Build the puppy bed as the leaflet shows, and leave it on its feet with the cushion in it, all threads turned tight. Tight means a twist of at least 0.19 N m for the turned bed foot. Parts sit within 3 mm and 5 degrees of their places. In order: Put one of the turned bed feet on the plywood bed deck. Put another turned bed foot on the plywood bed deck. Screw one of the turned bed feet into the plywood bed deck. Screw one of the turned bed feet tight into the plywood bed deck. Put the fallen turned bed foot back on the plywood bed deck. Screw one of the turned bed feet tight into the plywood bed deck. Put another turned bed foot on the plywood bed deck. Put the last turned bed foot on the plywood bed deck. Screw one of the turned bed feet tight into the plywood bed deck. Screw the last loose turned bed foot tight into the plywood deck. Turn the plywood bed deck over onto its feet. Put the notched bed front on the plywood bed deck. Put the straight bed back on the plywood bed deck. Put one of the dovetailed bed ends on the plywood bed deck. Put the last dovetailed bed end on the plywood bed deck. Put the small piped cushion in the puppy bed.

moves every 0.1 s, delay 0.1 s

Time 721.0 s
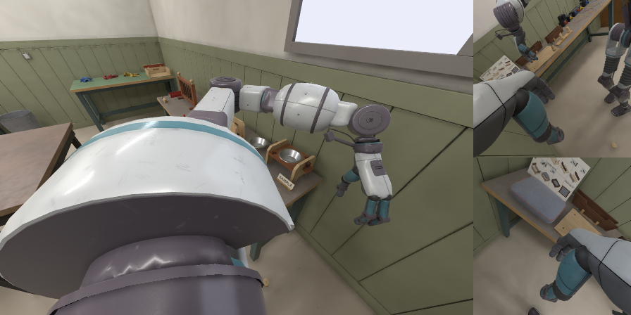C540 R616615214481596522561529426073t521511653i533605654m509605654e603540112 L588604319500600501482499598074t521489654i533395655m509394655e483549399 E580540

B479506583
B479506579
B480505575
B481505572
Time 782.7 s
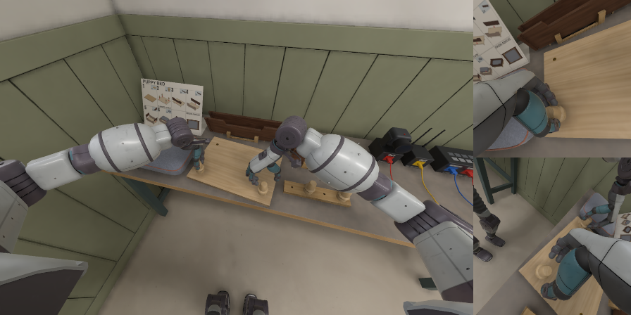C550 R530641340529596498405529507064t522515653i533600655m509600654e628608280 L452655373494596472484471406032t521467653i534417655m509412655e357581295 E505550

L502501497498550499500
L501501497498549499500t502480495i498512497m500511497
L501501496498549499500t502479494
L501501496498549500500e507494512
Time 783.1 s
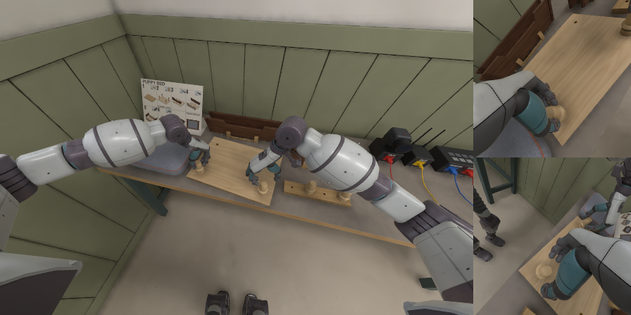C550 R530641340529596498405529507064t522515653i533600655m509600654e628608280 L452655372476596484422471445032t521467653i534418655m509412654e357578297 E505550

L500501496498549500500t502477493i498513496m500513496
L500501497498549501500
L499501497498551501500t503476493i498514496
L499501497499553501500t503475493m500514496
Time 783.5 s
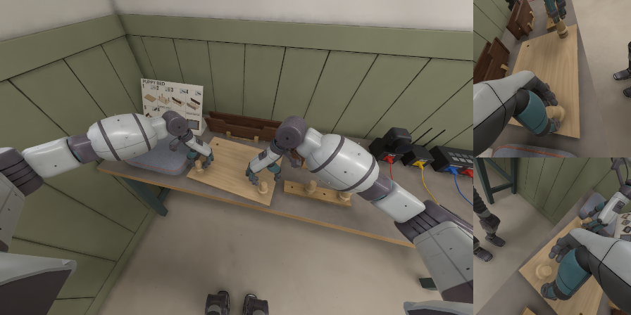C550 R530641340529596498405529507064t522515653i533600655m509600654e628608280 L452655372472596501404472499032t521467653i534418655m509412654e361577302 E505550

L498501497499556501500t503474492e519498520
L498501498499558502500t503473492i498514496
L497501498499560502500t503472491i498515496m499515495
L497501499500561502500t503471491e519496520
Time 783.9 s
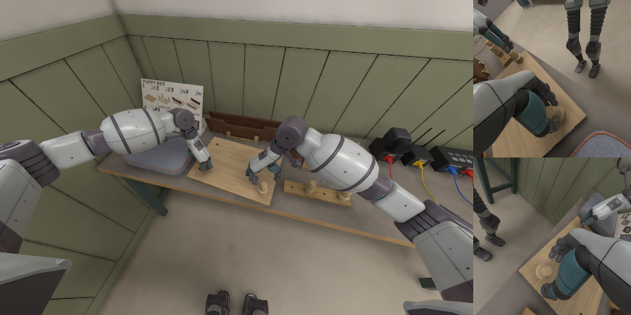C550 R530641341529596498405529507064t522515653i533600655m509600654e628608281 L452656372481596521433472569032t521467653i534418655m509413655e368577310 E505550

L497501500500562502500t503470490i497515495
L497501500501563502500t503469490i497516495m500516494
L497501501501563501500t501482495i499509497m500509497e510489513
L498501502501563501500t500498500i500501500m500501500
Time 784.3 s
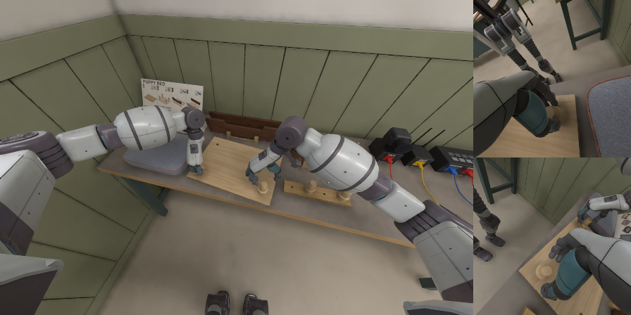C550 R530641340529596498405529507064t522515653i533600655m509600654e628608280 L451656371505596528510472595031t522467653i534418655m509413655e372574315 E505550

L499501502501552501500t499500500i500499500m500499500
L500501501502529501500t499501500m500499500
Lt499501500i500499500m500498500
Lm500498500
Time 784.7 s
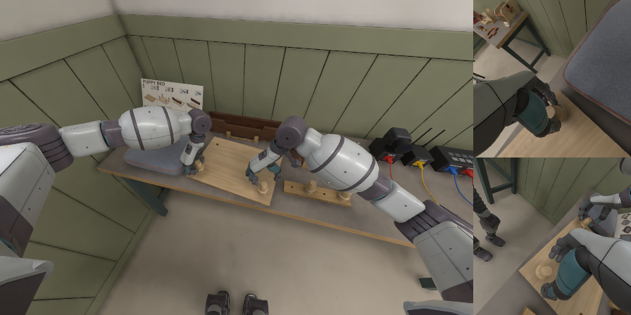C550 R530641340529596498405529507064t522515653i533600655m509600654e628608281 L451656371519596521562471573035t522469653i535416655m509412655e373571316 E505550

Lt499504500i500496500m500495500
Lt499505500i499491500
L501501501500488500500m500498500
L502500500500466500500m500501500e501506499
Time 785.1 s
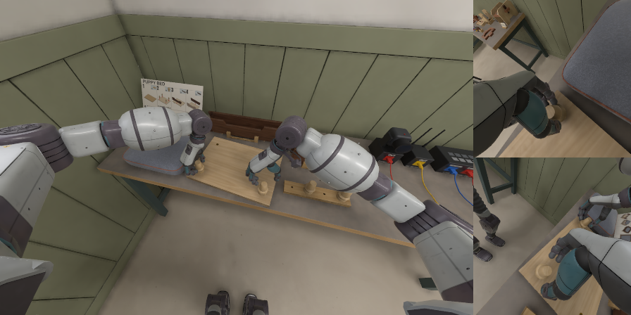C550 R530641340529596498405529507064t522515653i533600655m509600654e628608280 L451656372519596523561471574044t521473653i534410655m509407655e373572316 E505550

L502500499500448500500i500501500m500502500
L502501499500442500500
L502501500500441500500e492508490
L503500500500441500500
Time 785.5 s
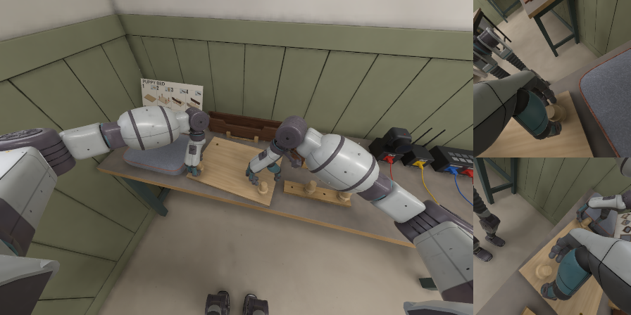C550 R530641340529596498405529507064t522515653i533600655m509600654e628608280 L451656371499596529498471596045t521475653i534409655m509409655e372576314 E505550

L503499501501441500500
L502501501500442500500e484504483
L501500502501442499500
L501500503501443499500
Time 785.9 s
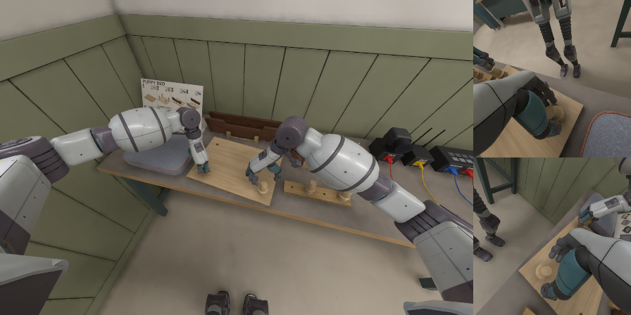C550 R530641340529596498405529507064t522515653i533600655m509600654e628607280 L452656372477595519429470563045t521475653i534409655m509409655e366577308 E505550

L501501503501445499500e482500481
L501501502501447499500
L500499503501448500500
L499500502501450500500e487509481
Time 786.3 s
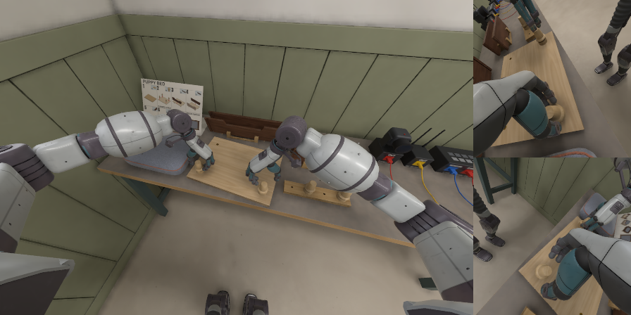C550 R530641341529596498405529507064t522515653i533600655m509600654e628608280 L452656372470595498405470495045t521475653i534409655m509409655e360578301 E505550

L499500503502451500500
L498501502502451500500
L498499503502451500500
L498500501501451500500
